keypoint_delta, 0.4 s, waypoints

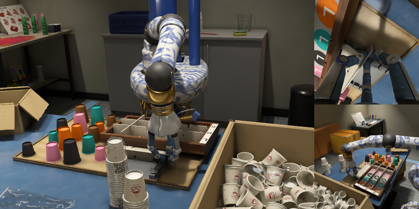R 9 496 926, 6 99 15, -35 16 -92, 7, tips 0 -7 146, 12 7 147, -12 7 147. Base. Camera 546, -1 34 94, 100 4 0

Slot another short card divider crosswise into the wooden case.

R501498502497501493499499501t500514492i500499500m500499500 B500500500
